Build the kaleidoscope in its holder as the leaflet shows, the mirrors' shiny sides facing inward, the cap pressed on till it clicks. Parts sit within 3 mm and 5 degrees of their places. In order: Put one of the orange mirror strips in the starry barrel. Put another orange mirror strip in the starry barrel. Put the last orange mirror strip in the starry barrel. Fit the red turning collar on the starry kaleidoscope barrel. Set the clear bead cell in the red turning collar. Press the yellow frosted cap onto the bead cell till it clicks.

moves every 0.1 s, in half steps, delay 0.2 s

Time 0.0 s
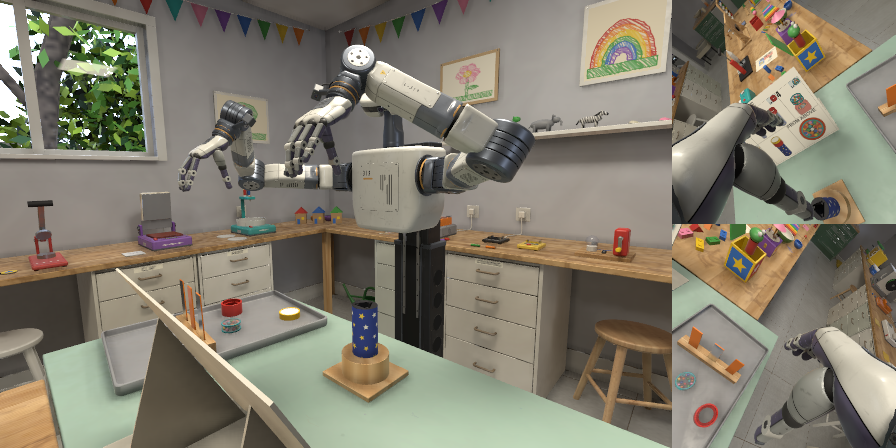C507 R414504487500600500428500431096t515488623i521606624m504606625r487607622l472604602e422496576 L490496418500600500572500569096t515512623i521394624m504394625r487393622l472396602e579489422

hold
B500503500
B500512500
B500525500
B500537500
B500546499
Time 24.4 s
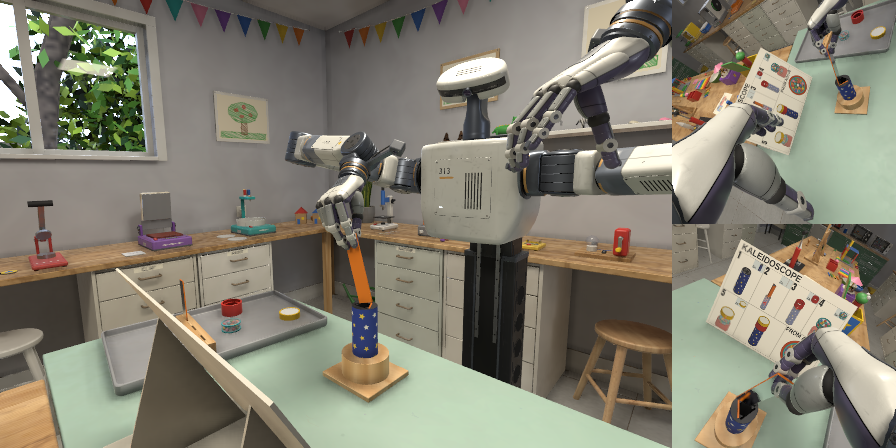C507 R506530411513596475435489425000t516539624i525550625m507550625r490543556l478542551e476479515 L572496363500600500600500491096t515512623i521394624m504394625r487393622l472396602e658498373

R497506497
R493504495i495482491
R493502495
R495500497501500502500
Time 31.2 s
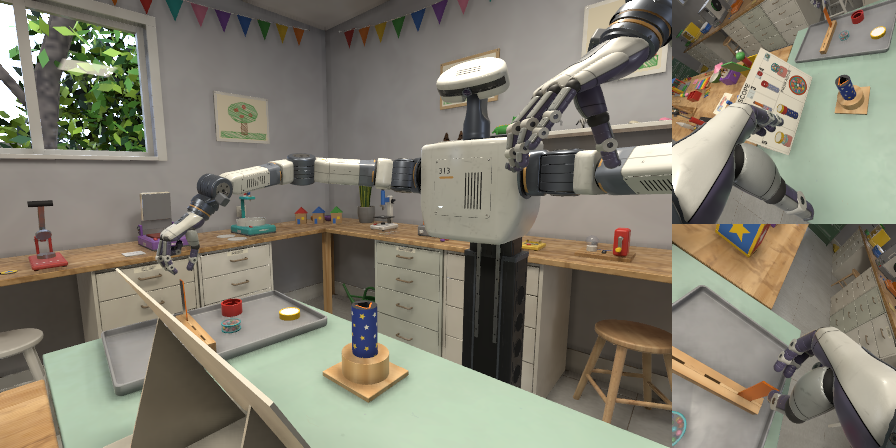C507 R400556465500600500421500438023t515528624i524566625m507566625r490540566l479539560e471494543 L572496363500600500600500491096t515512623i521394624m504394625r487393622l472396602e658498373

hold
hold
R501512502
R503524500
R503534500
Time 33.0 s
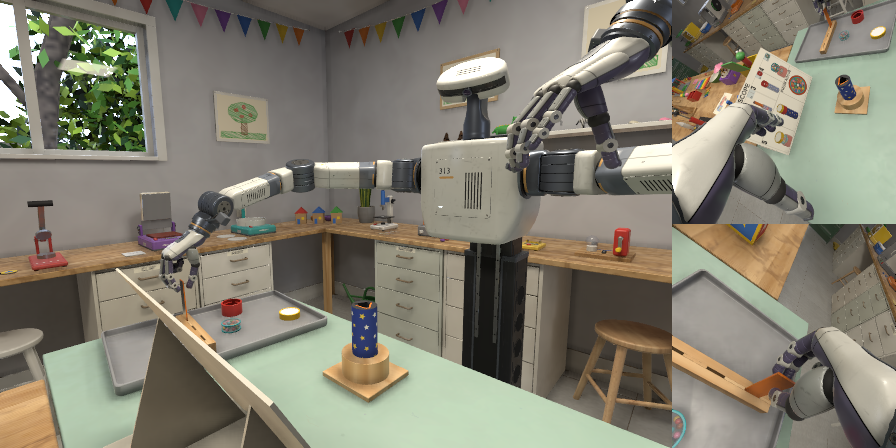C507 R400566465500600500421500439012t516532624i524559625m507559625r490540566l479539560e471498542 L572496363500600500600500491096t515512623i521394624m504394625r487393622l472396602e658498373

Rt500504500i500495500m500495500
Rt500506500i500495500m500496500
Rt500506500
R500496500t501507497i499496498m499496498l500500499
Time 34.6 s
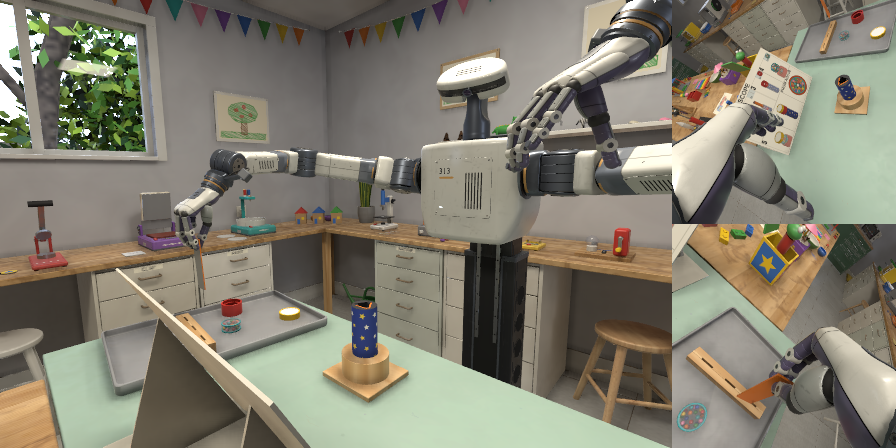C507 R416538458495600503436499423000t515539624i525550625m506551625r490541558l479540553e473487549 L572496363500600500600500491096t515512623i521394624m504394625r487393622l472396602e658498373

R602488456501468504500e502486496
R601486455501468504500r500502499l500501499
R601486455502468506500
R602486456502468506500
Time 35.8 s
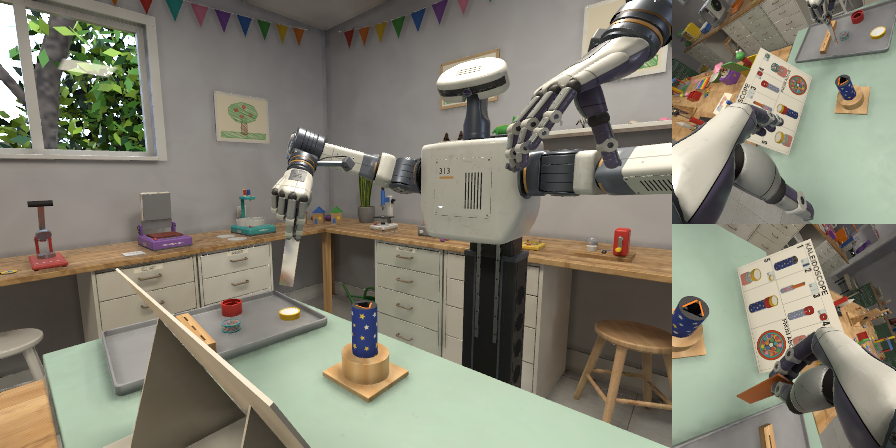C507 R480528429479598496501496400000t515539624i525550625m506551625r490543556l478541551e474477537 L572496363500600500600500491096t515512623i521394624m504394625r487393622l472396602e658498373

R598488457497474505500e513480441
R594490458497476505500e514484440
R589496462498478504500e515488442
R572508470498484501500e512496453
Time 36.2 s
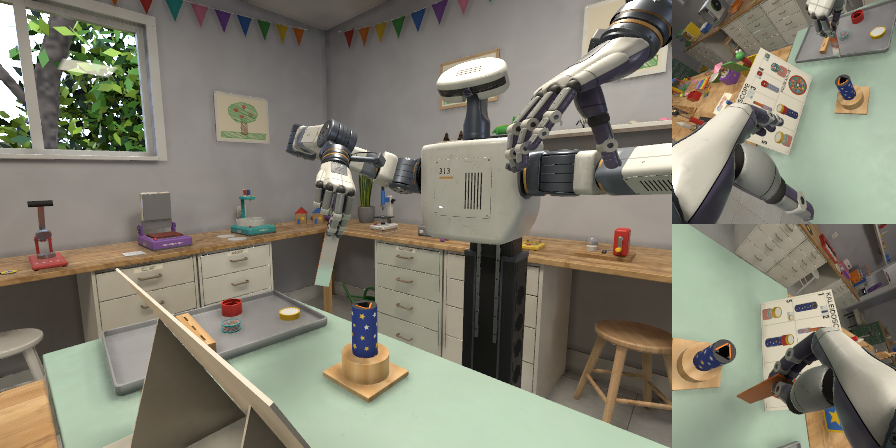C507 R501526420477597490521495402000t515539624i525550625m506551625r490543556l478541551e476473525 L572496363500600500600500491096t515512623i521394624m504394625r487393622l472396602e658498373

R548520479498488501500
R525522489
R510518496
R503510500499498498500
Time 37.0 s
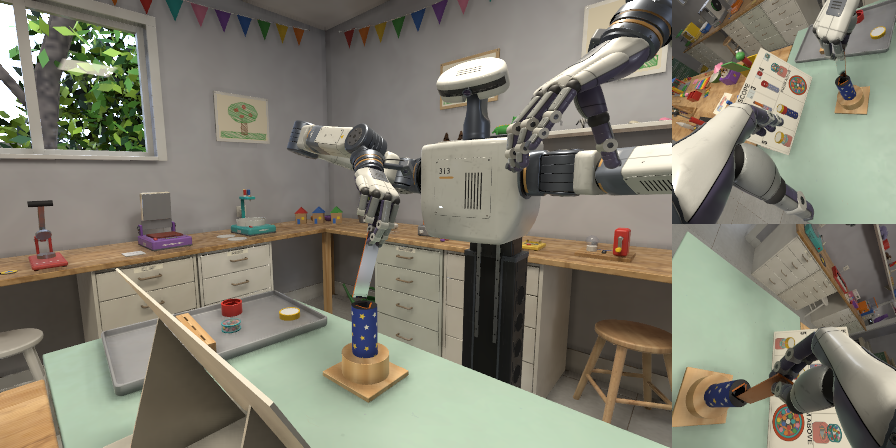C507 R517529413476596485535494407000t515539624i525550625m506551625r490543556l478541551e479473513 L572496363500600500600500491096t515512623i521394624m504394625r487393622l472396602e658498373

R499500498498502501500
R499502498494504502500
R500506500493502501500
R500508500i493480490m498480487
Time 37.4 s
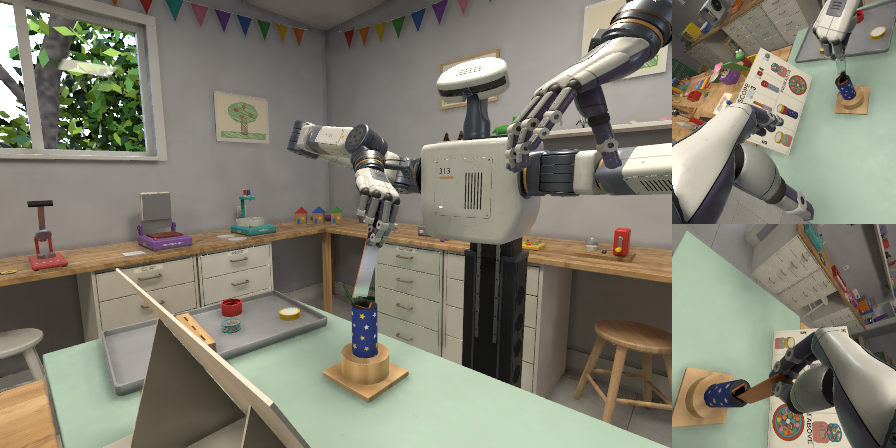C507 R517529412476596485534494406000t515539624i525550625m506551625r490543556l478541551e479473513 L572496363500600500600500491096t515512623i521394624m504394625r487393622l472396602e658498373

R500508500498500501500
R500508500
R500508503
R498504504
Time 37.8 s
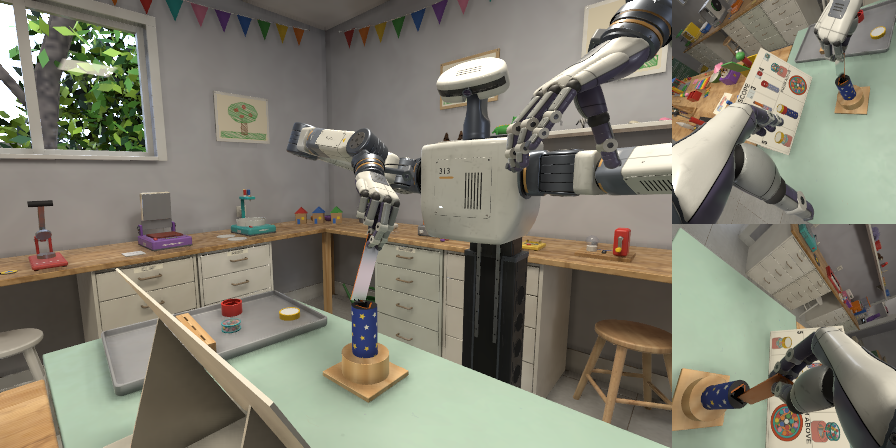C507 R517531412475595482533491406000t515539624i524550625m506551625r490543556l478541551e478474513 L572496363500600500600500491096t515512623i521394624m504394625r487393622l472396602e658498373

R497502508
R497500508500500497500
R500498506502500496500
R501498502503500495500
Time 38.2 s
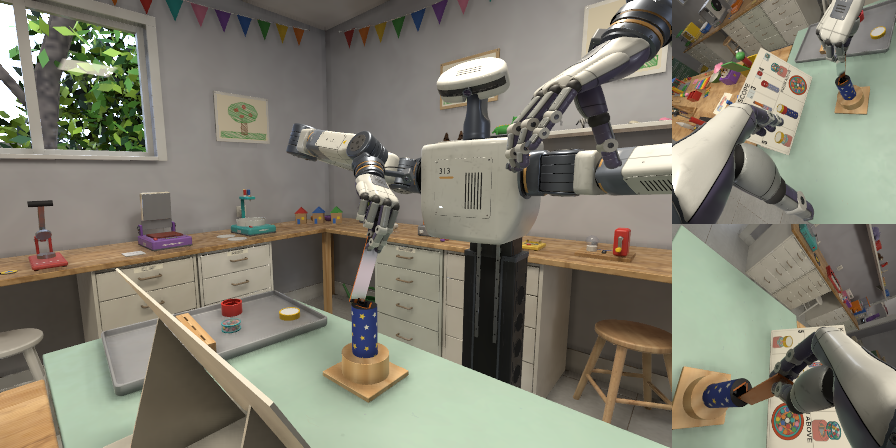C507 R517532413474595482534491406000t515539624i524550625m506550625r490543556l478541551e478474514 L572496363500600500600500491096t515512623i521394624m504394625r487393622l472396602e658498373

R503498500503502495500
R502500499502508493500
R499500496502512493500
R496502495503512492500
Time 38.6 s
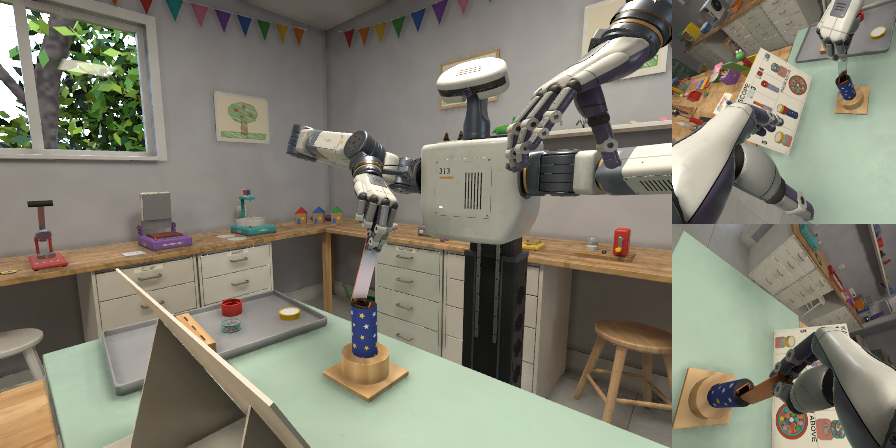C507 R517532414478596484532492406000t515539624i524550625m506550625r490543556l478541551e477475515 L572496363500600500600500491096t515512623i521394624m504394625r487393622l472396602e658498373

R493502495503510492500
R489504496503504492500
R488506495502500490500e497504505
R488506495502496490500
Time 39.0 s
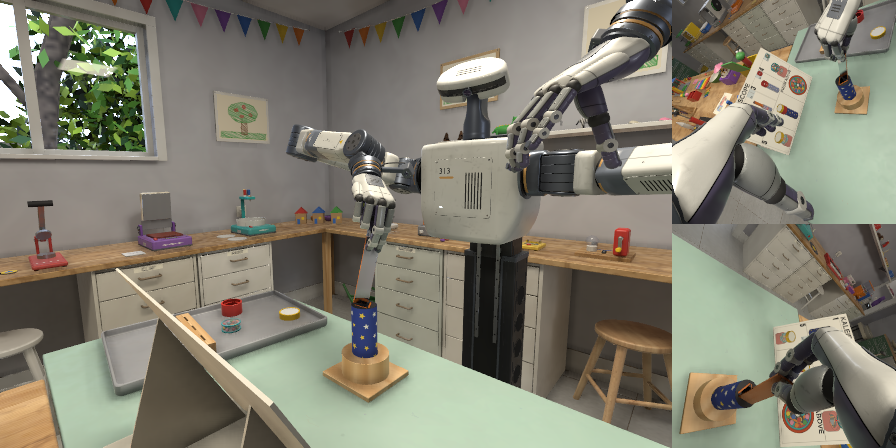C507 R517532413482598487525492403000t515539624i524550625m506551625r490543556l478541551e477475514 L572496363500600500600500491096t515512623i521394624m504394625r487393622l472396602e658498373

R500500500500500500500
Rt505536480i494479489
R504502502
hold
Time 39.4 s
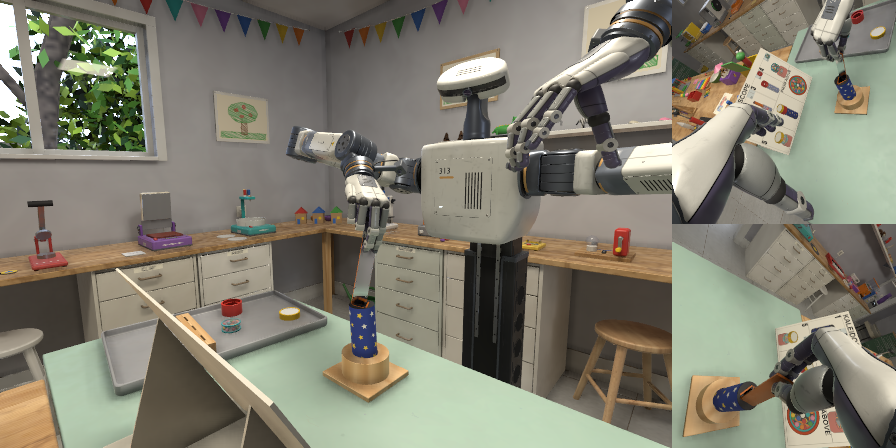C507 R516532413486598488524491403000t515539624i524550625m506550625r490543556l478541551e477475514 L572496363500600500600500491096t515512623i521394624m504394625r487393622l472396602e658498373

hold
hold
R500498500
R500494500
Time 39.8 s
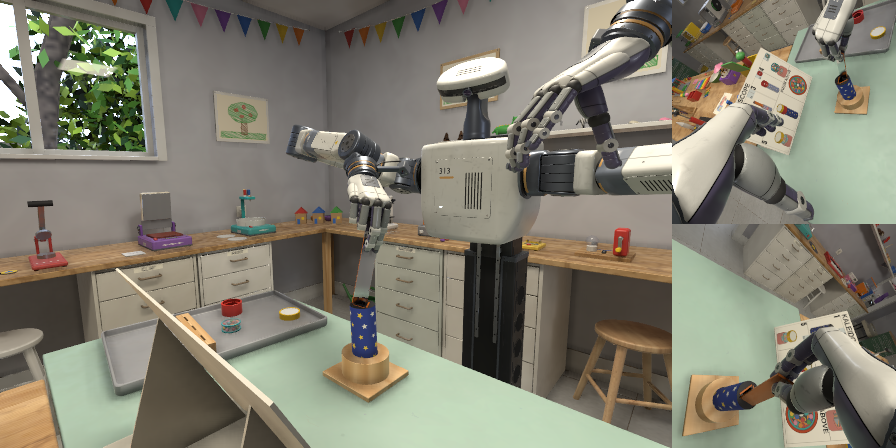C507 R516532413486598488524491403000t515539624i523550625m506550625r490543556l478541551e477475514 L572496363500600500600500491096t515512623i521394624m504394625r487393622l472396602e658498373

R500490500
R500486500500498503500
R504486499496492511500
R511490498494488518500
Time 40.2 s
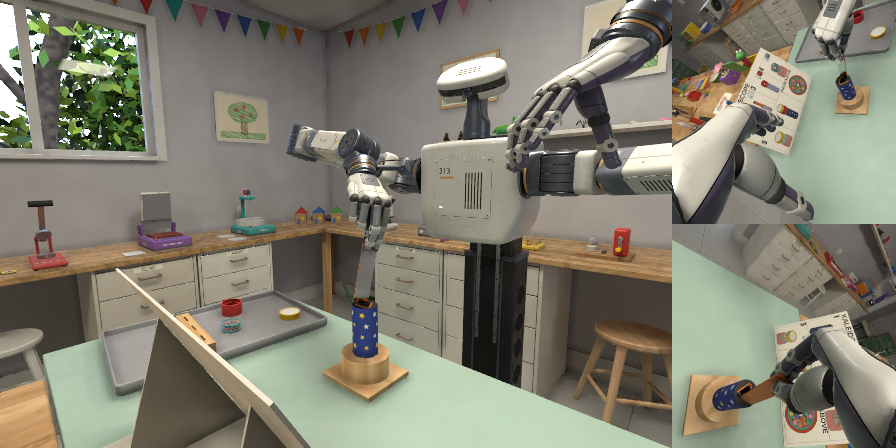C507 R516531413486598488524491403000t515539624i523550625m506550625r490543556l478541551e477475515 L572496363500600500600500491096t515512623i521394624m504394625r487393622l472396602e658498373

R511496498496488517500
R506500498496492511500
R502500499
hold
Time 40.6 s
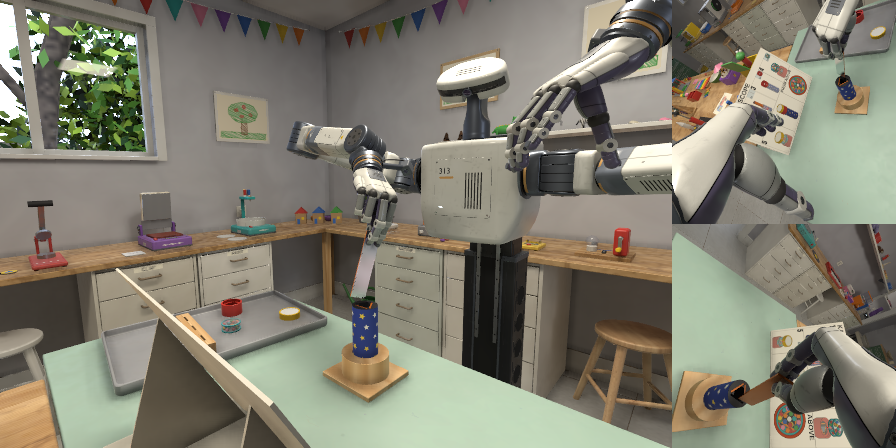C507 R517529412477596484532492406000t515539624i523550625m506550625r490543556l478541551e478473514 L572496363500600500600500491096t515512623i521394624m504394625r487393622l472396602e658498373

hold
hold
hold
R503504500500496497500
R504506502500492494500t504536480i495479488
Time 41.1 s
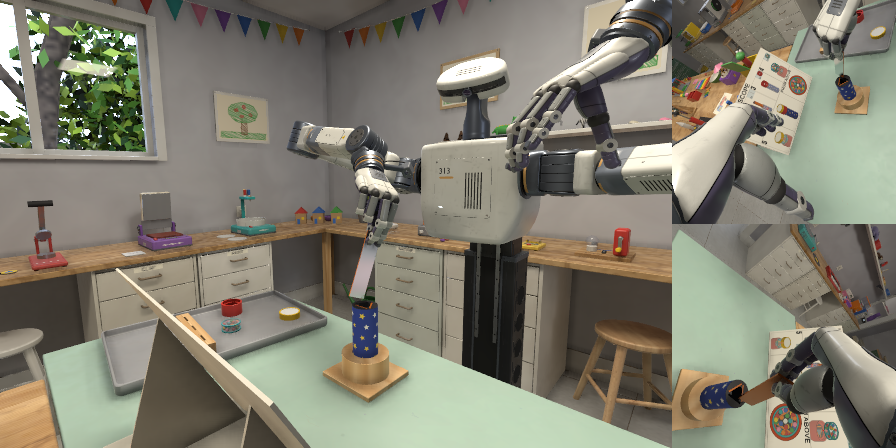C507 R517529412475595483533491406000t515539624i523550625m506550625r490543556l478541551e478473514 L572496363500600500600500491096t515512623i521394624m504394625r487393622l472396602e658498373

R503508500502494496500
R500508500
R500508500
R501508502
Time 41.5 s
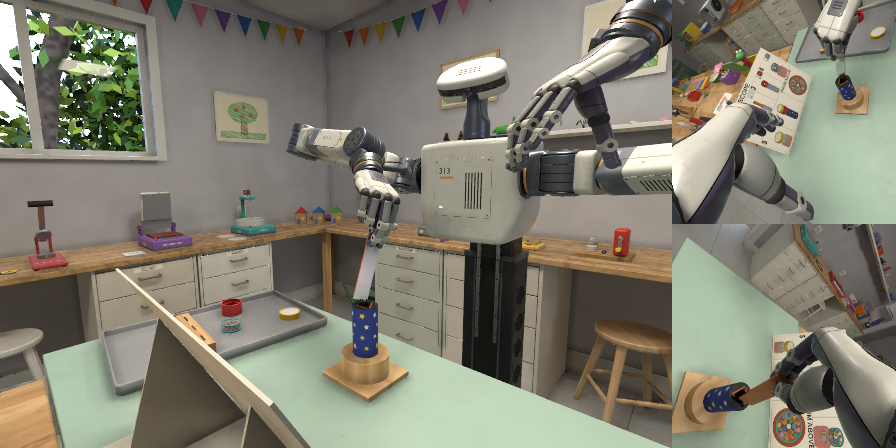C507 R518530412478596482536491407000t514539624i523550625m506550625r490543556l478541551e478474514 L572496363500600500600500491096t515512623i521394624m504394625r487393622l472396602e658498373

R498506504
R497504508
R497502508500500497500
R501500507
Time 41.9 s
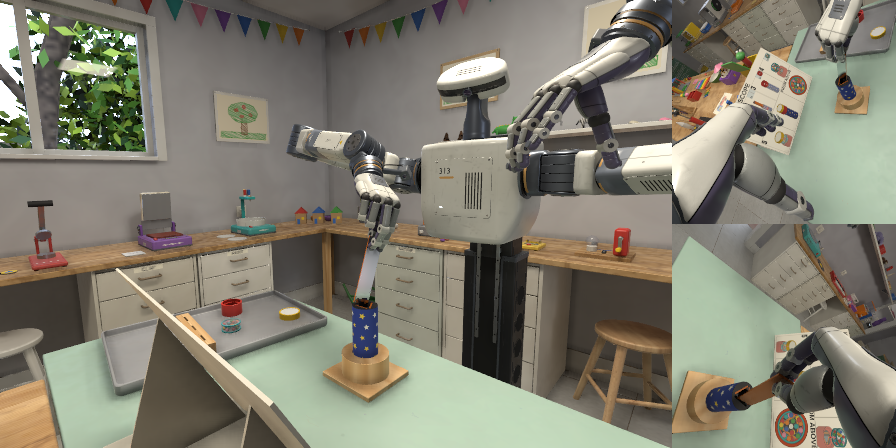C507 R518532413478596483536491407000t514539624i523550625m506550625r490543556l478541551e478475514 L572496363500600500600500491096t515512623i521394624m504394625r487393622l472396602e658498373

R501498504502500496500
R501498502503500495500
R502500499502504493500
R503500497502508493500
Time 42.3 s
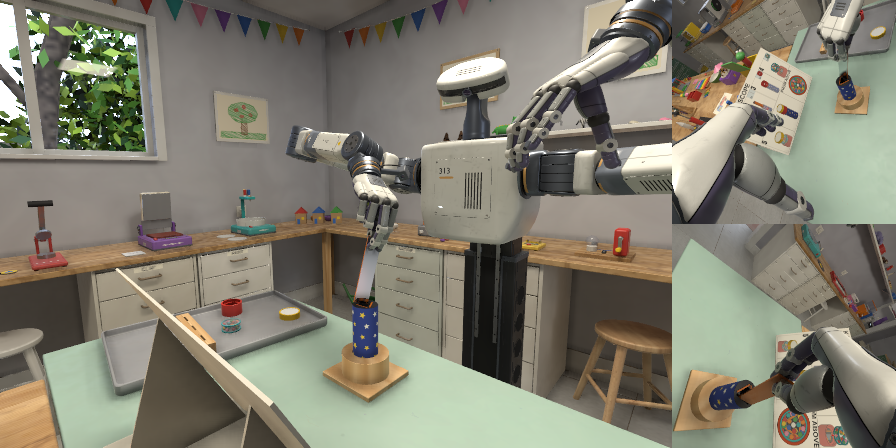C507 R518532414480597483536491407000t514539624i523550625m506550625r490543556l478541551e477475516 L572496363500600500600500491096t515512623i521394624m504394625r487393622l472396602e658498373

R499500496502512493500
R493502495503512492500
R490504495503508492500
R488504495503502492500
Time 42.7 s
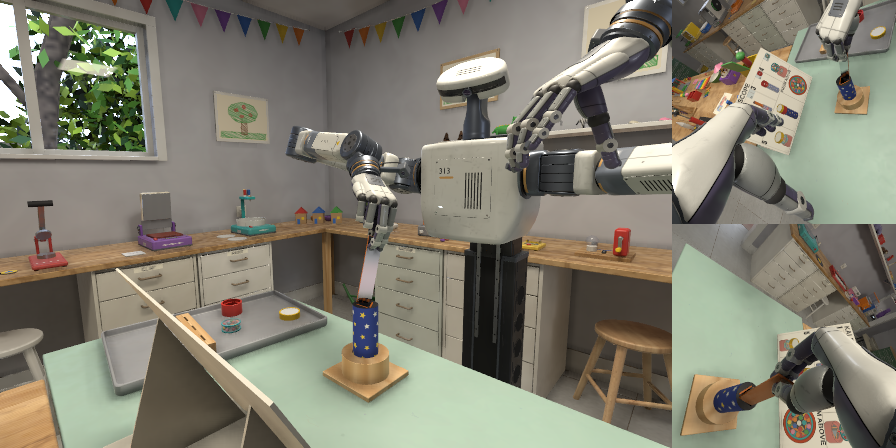C507 R518532414485598486530491405000t514539624i523550625m506550625r490543556l478541551e477476515 L572496363500600500600500491096t515512623i521394624m504394625r487393622l472396602e658498373

R488504495502498490500
R489504496502494490500
R492504497502494493500
hold
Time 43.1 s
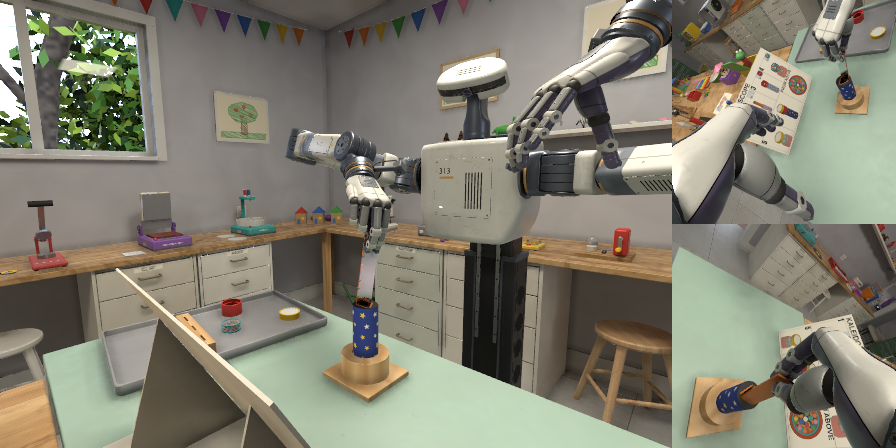C507 R516533413492599488528491404000t514539624i523550625m506550625r490543556l478541551e476479515 L572496363500600500600500491096t515512623i521394624m504394625r487393622l472396602e658498373

hold
Rt504535481i495480489m498480486
hold
R497502500500498497500
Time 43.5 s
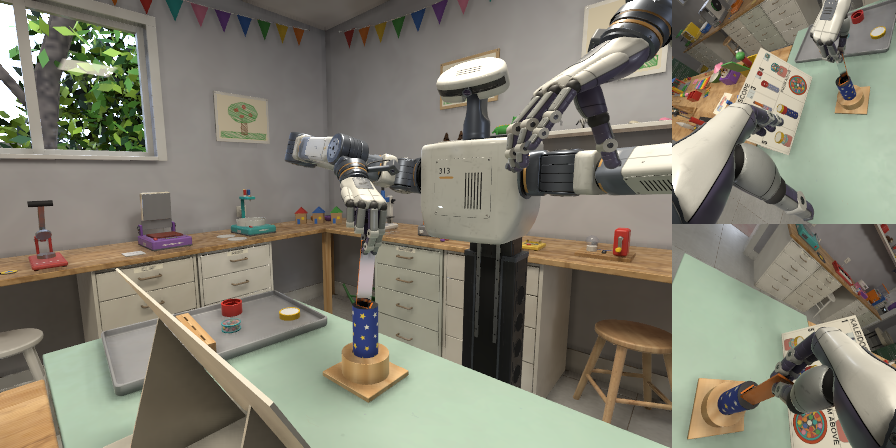C507 R515533412494599488530491405000t514539624i523550625m506550625r490543556l478541551e476480515 L572496363500600500600500491096t515512623i521394624m504394625r487393622l472396602e658498373

R489504496503494492500
R485508495505494488500
R485512495504498486500
R489514496502500490500
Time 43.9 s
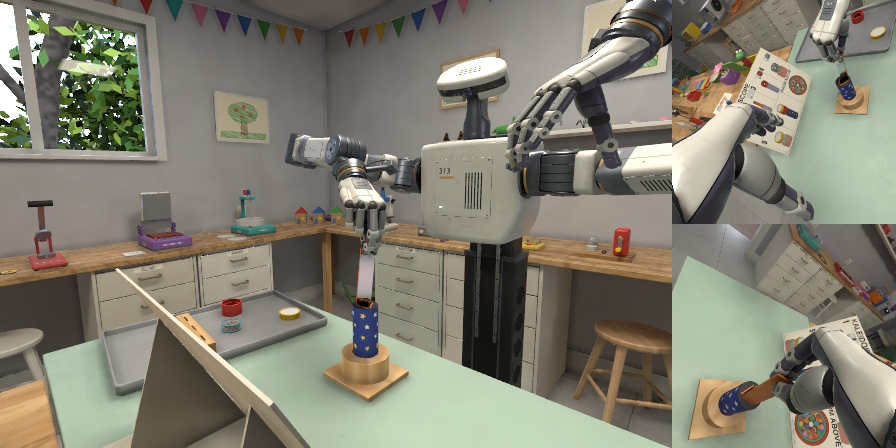C507 R514534412498599490532491406000t514539624i523550625m506550625r490543556l478541551e475482515 L572496363500600500600500491096t515512623i521394624m504394625r487393622l472396602e658498373

R496516498e499508498
R500526500e500504497
R500542500
R500556500
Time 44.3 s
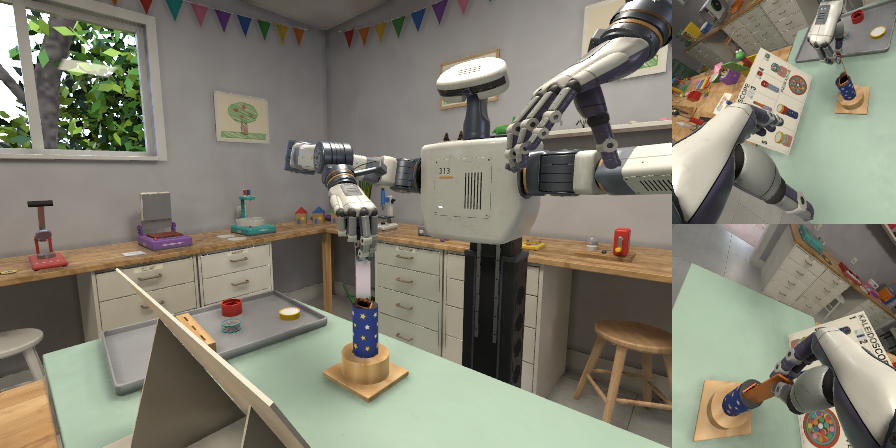C507 R512536411504600491532490406000t514539624i523550625m506550625r490543556l478541551e475485516 L572496363500600500600500491096t515512623i521394624m504394625r487393622l472396602e658498373

R499564498
R500562500500500497500
R500552500
R500540500e499514498
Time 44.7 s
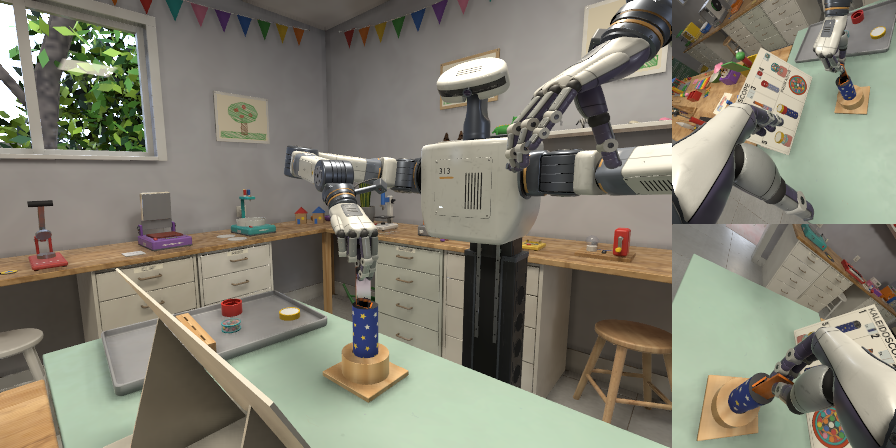C507 R512547411504600491532491406000t514539624i523550625m506550625r490543556l478541551e474490515 L572496363500600500600500491096t515512623i521394624m504394625r487393622l472396602e658498373

R500526500
R500510500
hold
R500502500
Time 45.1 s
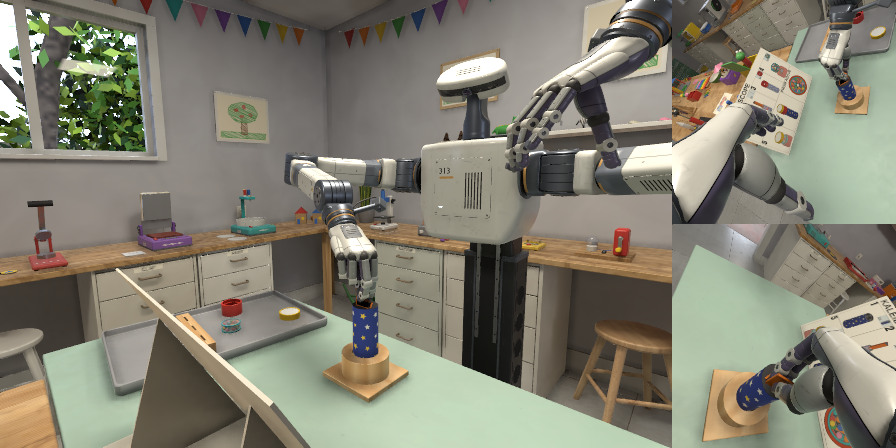C507 R512556411505600491532490406000t514539624i523550625m506550625r490543556l478541551e474494514 L572496363500600500600500491096t515512623i521394624m504394625r487393622l472396602e658498373

hold
hold
R500498500t501519492i497490495m499489494
Rt501500500i500499500m500499500
R500496500t500498500i500502500m500502500
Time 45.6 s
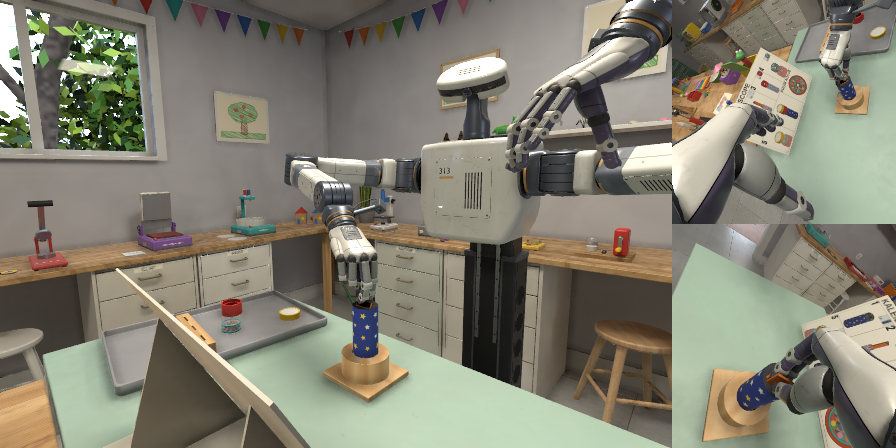C507 R512557411505600491532490406000t514539624i523550625m506550625r490543556l478541551e474494514 L572496363500600500600500491096t515512623i521394624m504394625r487393622l472396602e658498373

R500494500t499497500i500504500m499504500
R498480501t500491500i501512500m499512500r500499502l500499501
R492468507t500478500i500524500m499524500r500500504l501498505
R471462525501502502500t500470500i500527500m499527500r500499504l501498505
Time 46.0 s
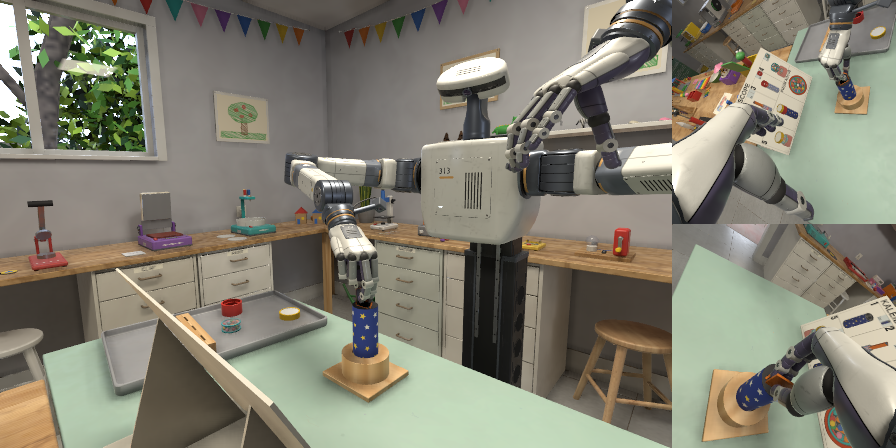C507 R512555411505600491532490406004t515535624i523554625m507554625r490543556l478541551e474494514 L572496363500600500600500491096t515512623i521394624m504394625r487393622l472396602e658498373

R449468545501506502500i500525500m500525500r500497504l501498504
R430486563503510500500t500488500i500515500m500515500r500497504l500500504e487494577
R420506572503510500500r500499505e490504583
R415516573503510500500e492514589
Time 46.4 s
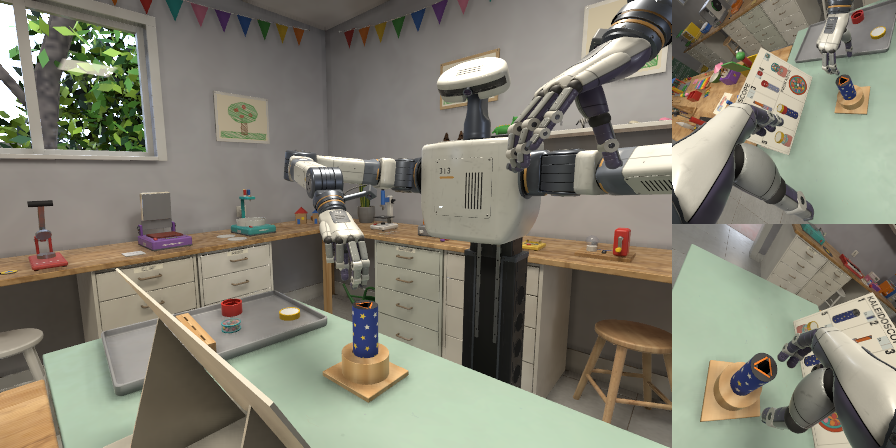C507 R504549418504600492529491405065t514505624i524586626m506586625r490541561l479539556e472491521 L572496363500600500600500491096t515512623i521394624m504394625r487393622l472396602e658498373

R415518573503510500500r500500502l500500501e497518585
R415516573503512500500r500500501e501514581
R417518575503512500500e506514577
R417518575503514500500e509512572
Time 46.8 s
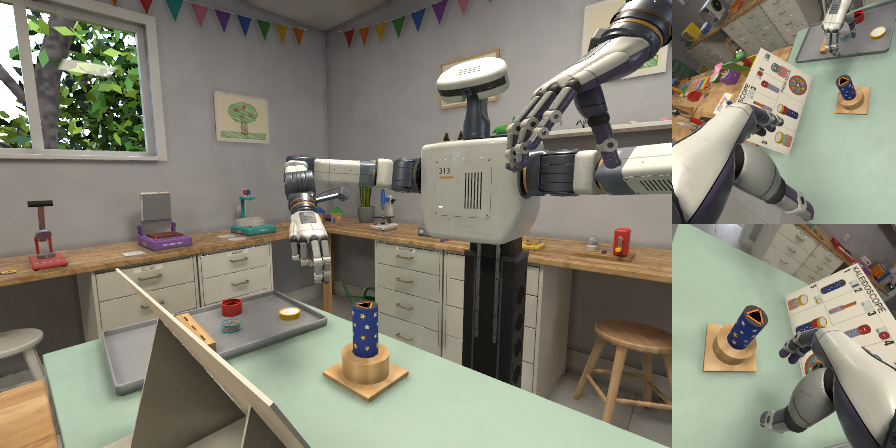C507 R484552436503600493520493402071t515503625i524590626m506590625r490540566l478539559e471494543 L572496363500600500600500491096t515512623i521394624m504394625r487393622l472396602e658498373

R417518572504514502500e511512565
R417516572504514502500e513510558
R415516573503512500500e514508556
R415514573501512502500
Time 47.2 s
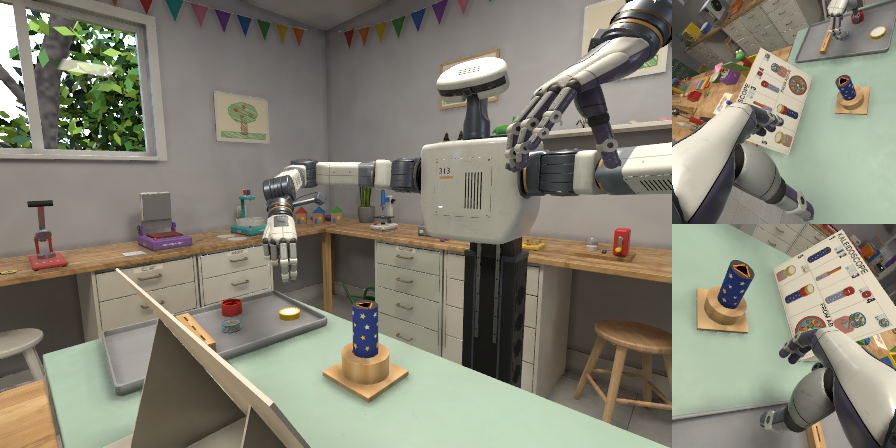C507 R469555450502600495512495401071t515503625i524590626m506590625r490540566l478539559e473496554 L572496363500600500600500491096t515512623i521394624m504394625r487393622l472396602e658498373

R415516573504514502500
R418518574504514502500
R415518573503512500500
R415518573503512500500
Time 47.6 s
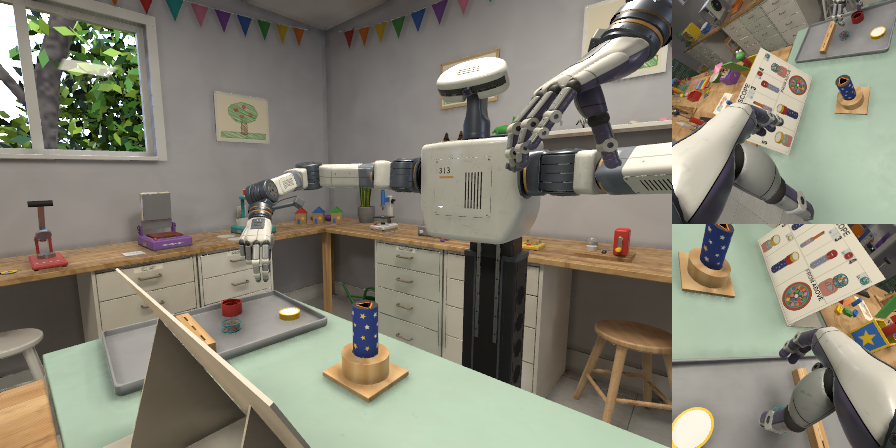C507 R449559468501600497501497400071t515503625i524590626m506590625r490540566l478539559e477499568 L572496363500600500600500491096t515512623i521394624m504394625r487393622l472396602e658498373

R417518572503512500500
R420528570503512500500e502504511
R426544564503512500500
R444564546504510502500
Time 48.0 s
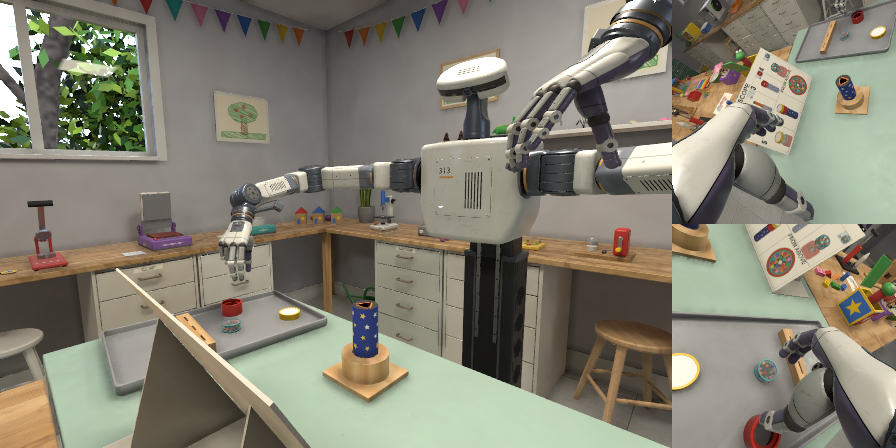C507 R432564483501600498492499400071t515503625i524590626m506590625r490540566l478539559e479501572 L572496363500600500600500491096t515512623i521394624m504394625r487393622l472396602e658498373

R467580529503508500500
R485572513
R495550504501504502500
R502524499
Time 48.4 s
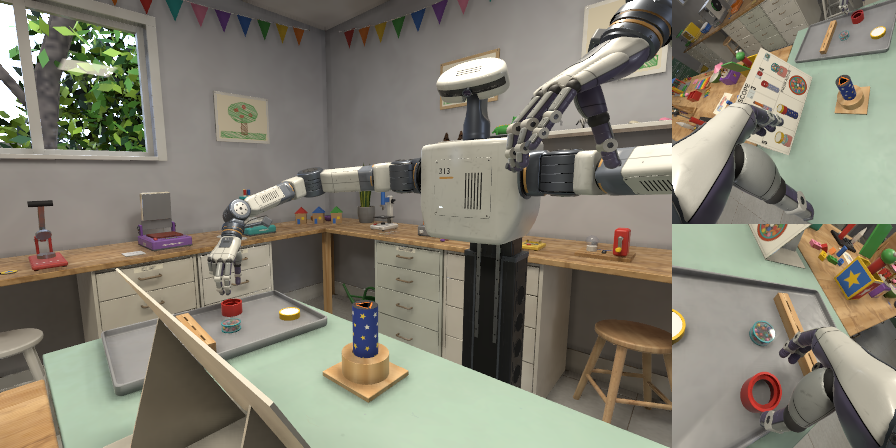C507 R423578491501600500486500401071t515503625i524590626m506590625r490540566l478539559e478506570 L572496363500600500600500491096t515512623i521394624m504394625r487393622l472396602e658498373

hold
R500500500
hold
R500502500
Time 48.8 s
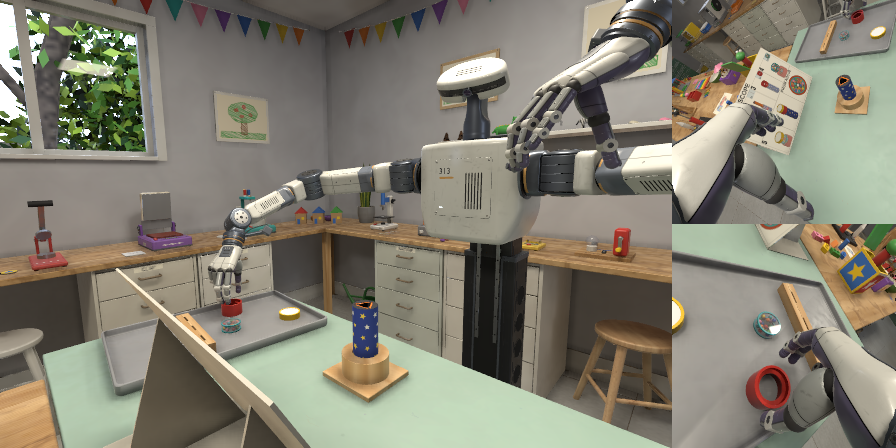C507 R423581491500600500485501401071t515503625i524590626m506590625r490540566l478539559e478506569 L572496363500600500600500491096t515512623i521394624m504394625r487393622l472396602e658498373

R500508500
R499516498498500501500
R497524500
R497528500
R499526498
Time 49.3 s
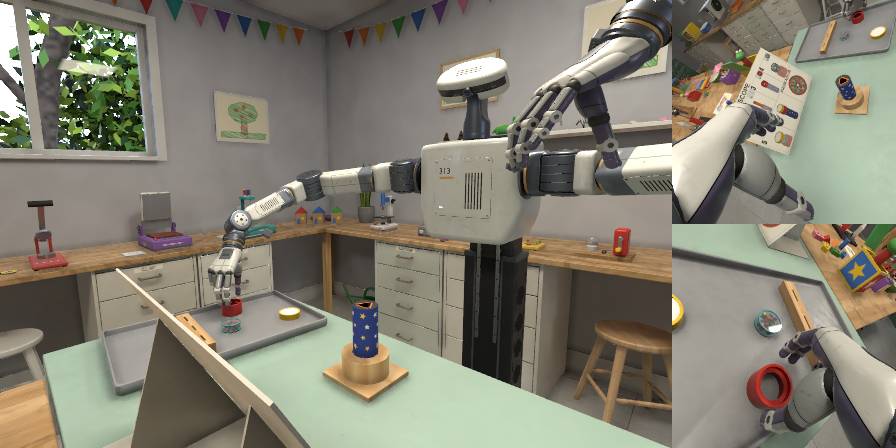C507 R423584490500600500485500401071t515503625i524590626m506590625r490540566l478539559e478507569 L572496363500600500600500491096t515512623i521394624m504394625r487393622l472396602e658498373

R500518500
R500508500
hold
hold
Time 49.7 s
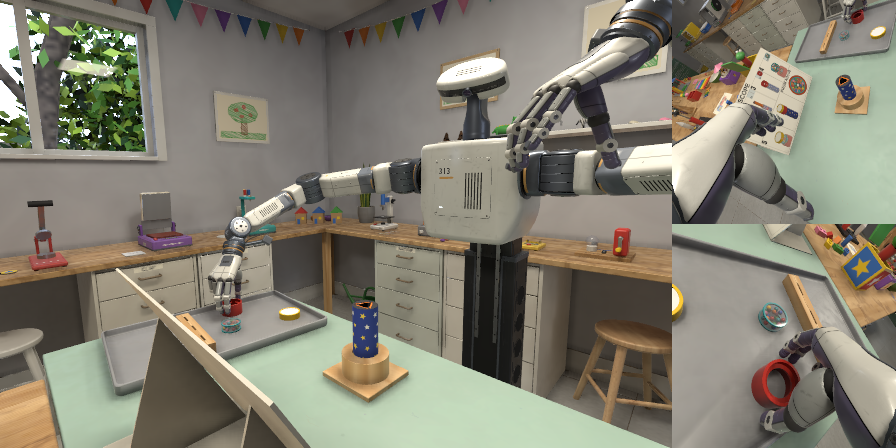C507 R423588490500600500485500401071t515503625i524590626m506590625r490540566l478539559e477509568 L572496363500600500600500491096t515512623i521394624m504394625r487393622l472396602e658498373

hold
Rt500504500i500496500m500495500
hold
Rt500504500i500496500m500495500
Rt500504500i500495500m500495500
Rt500504500m500495500
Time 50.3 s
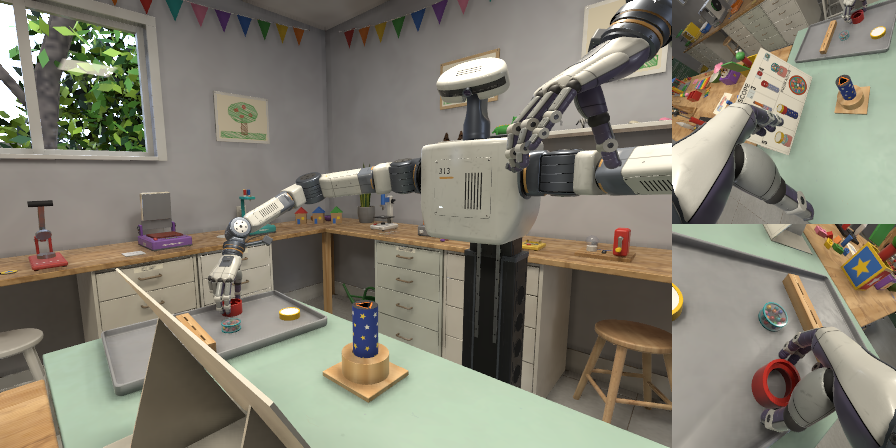C507 R423588490500600500485500401064t515506625i524586626m506585625r490540566l478539559e477510568 L572496363500600500600500491096t515512623i521394624m504394625r487393622l472396602e658498373

Rt500504500i500495500m500495500
Rt500504500i500495500m500495500
Rt500499500i500495500m500499500
Ri500495500
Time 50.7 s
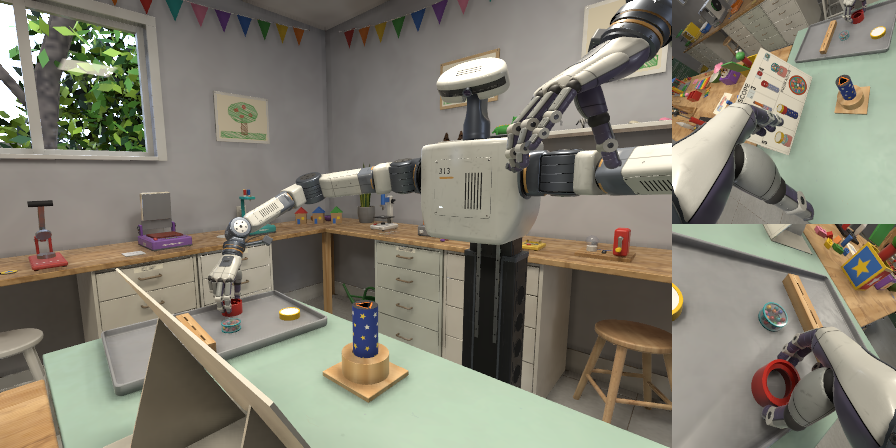C507 R423588490500600500485500401055t515510625i524581626m506580625r490540566l478539559e477510568 L572496363500600500600500491096t515512623i521394624m504394625r487393622l472396602e658498373

Rt501509499i500497499m500496499
Rt502528496i499490498m500488497r500500497l501500498
Rt503541489i498483496m500481494
R500496500t503543488i498479496m499479494r500500497l501501497
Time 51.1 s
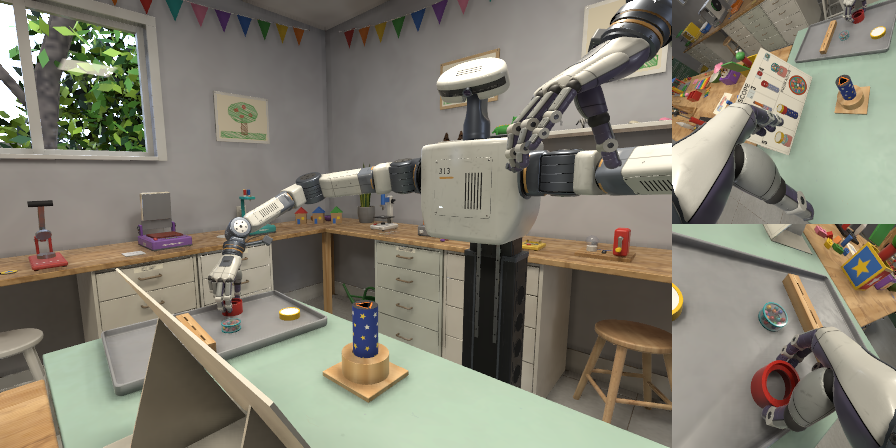C507 R423588490500600500485500401051t515512624i524578625m506578625r490540565l478539559e477510568 L572496363500600500600500491096t515512623i521394624m504394625r487393622l472396602e658498373

R500488500t504543487i497477495m499477493r500500497e498488501
R500470500i497477495r500500497l501500498
R502448499r500500497l500500498
R505426496r500500497l500500498
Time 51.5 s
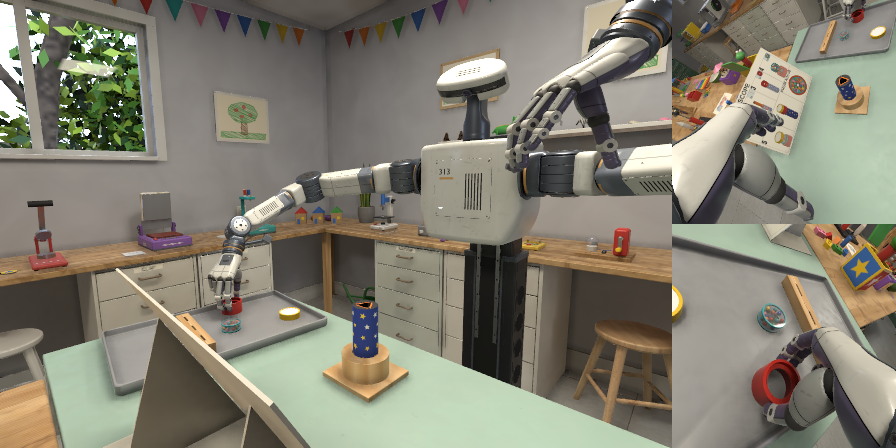C507 R423585490500600500485500401049t515513624i524577625m505577625r490540561l479540556e477508568 L572496363500600500600500491096t515512623i521394624m504394625r487393622l472396602e658499372

R512410490
R529410475r500501498l500501498
R548420458
R565440441e501476502
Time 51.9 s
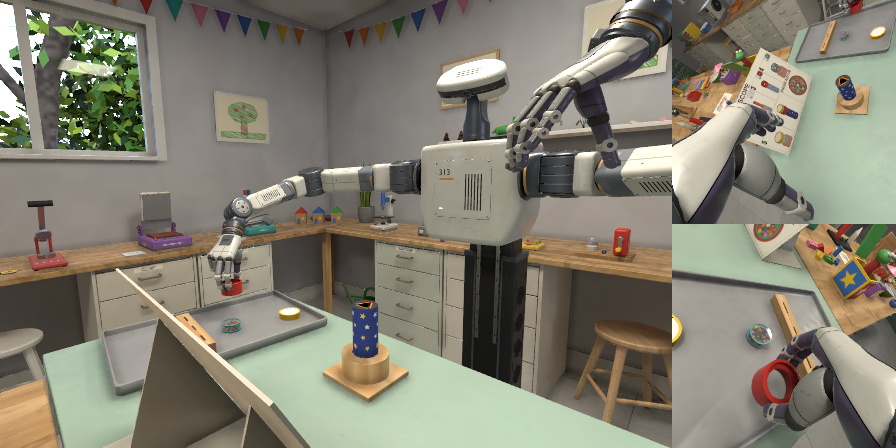C507 R425570489500600500485499401049t515513624i524577625m505577625r490540559l479540553e478504571 L572496363500600500600500491096t515512623i521394624m504394625r487393622l472396602e658498372

R576460432r499501499l500501499e495476488
R582476426
R585482424
R583484425r500501499l500500499
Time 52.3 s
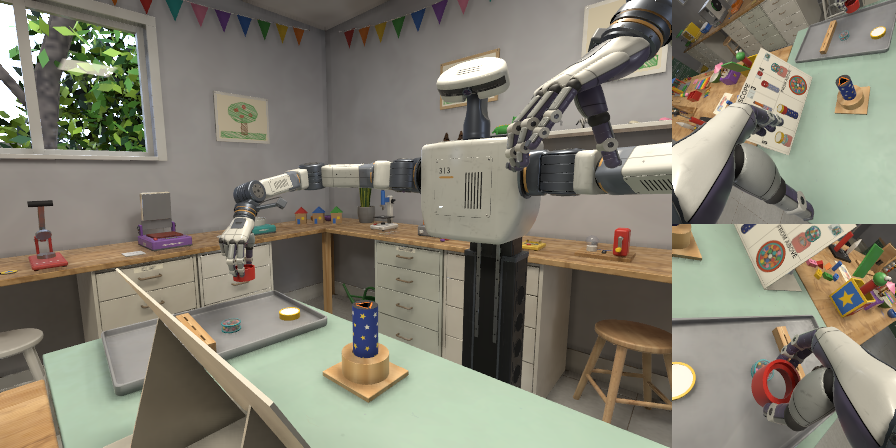C507 R439559476500600500485500401049t515513624i524577625m505577625r490541557l478541552e479499572 L572496363500600500600500491096t515512623i521394624m504394625r487393622l472396602e658498373

R585484424e485486458
R583484425e484480448
R585484424e484480445
R585482424e485480437
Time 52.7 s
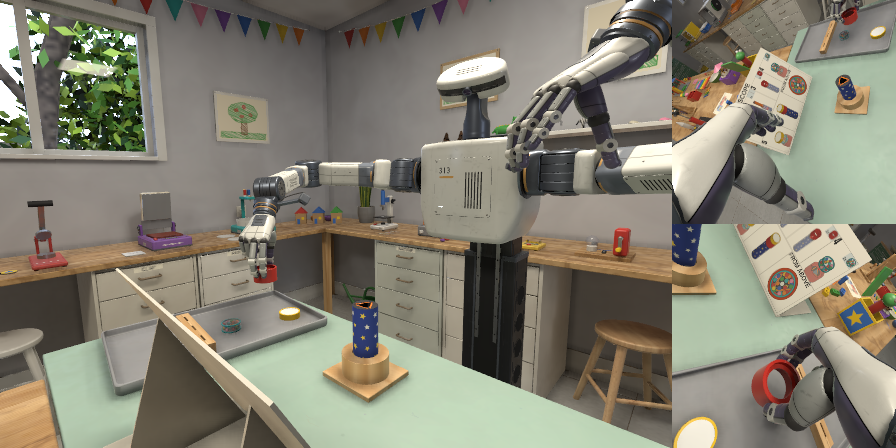C507 R456556460500600500485500401049t515513624i524577625m505577625r490542556l478542551e476496565 L572496363500600500600500491096t515512623i521394624m504394625r487393622l472396602e658498373

R583482425
R583484425
R585484424
R583486425e496480413
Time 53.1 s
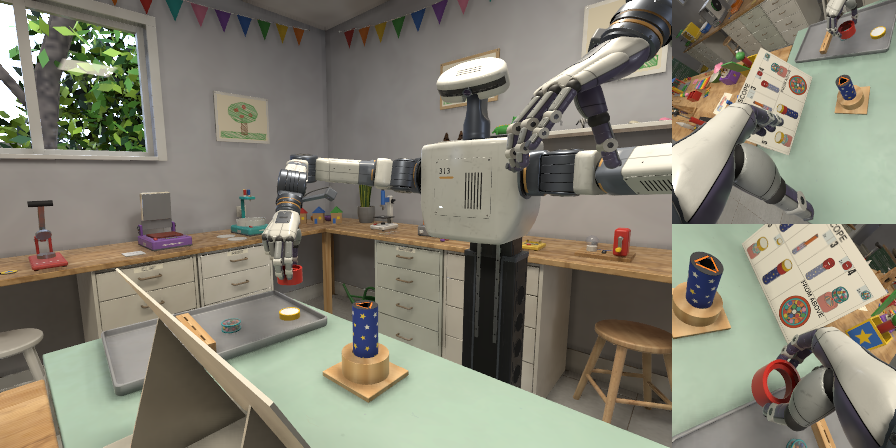C507 R476552442500600500485500401049t515513624i524577625m505577625r490542556l478542551e472491547 L572496363500600500600500491096t515512623i521394624m504394625r487393622l472396602e658498373

R583484425t503543487m501478493r500501500e502478408
R583484425e506480410
R583482425e514482403
R580486428e518486408
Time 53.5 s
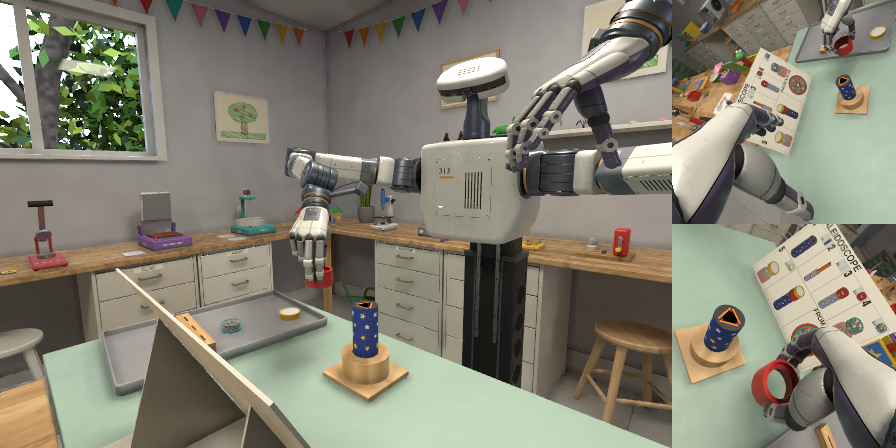C507 R494548426500600500485500401049t514513625i524577625m506577625r490543556l478542551e472487528 L572496363500600500600500491096t515512623i521394624m504394625r487393622l472396602e658498373

R574494433e522490412
R559504446
R542516463
R523522480
